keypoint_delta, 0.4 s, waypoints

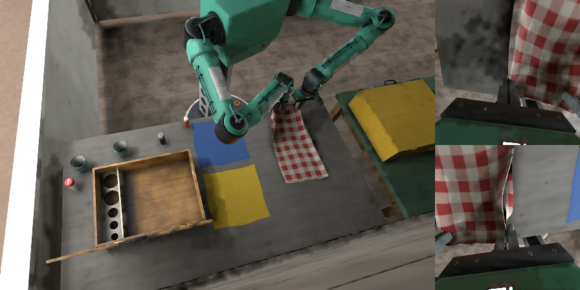R 335 1034 743, 1 100 0, -97 1 -24, 4. L 479 1034 773, 0 100 0, -97 0 -24, 2. Base. Camera 1092, 5 89 46, 100 -6 0

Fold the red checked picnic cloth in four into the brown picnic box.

R502480498492500499500500501 L500482499496501499505501501 B500500500
